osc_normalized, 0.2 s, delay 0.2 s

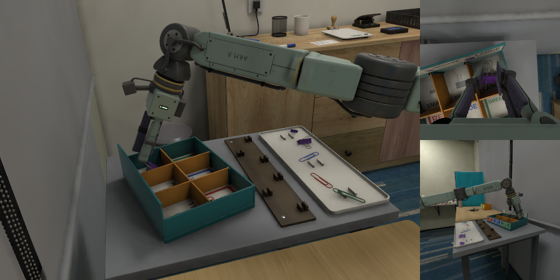R 959 -227 79, 43 -4 -90, -8 -100 0, 26. Base. Camera 991 465 441, -23 -86 -46, -96 28 -5

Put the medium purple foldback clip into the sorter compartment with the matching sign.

[-0.297, 0.008, 0.014, -0.006, -0.023, -0.293, 0.56, 0.000, 0.000, 0.000]
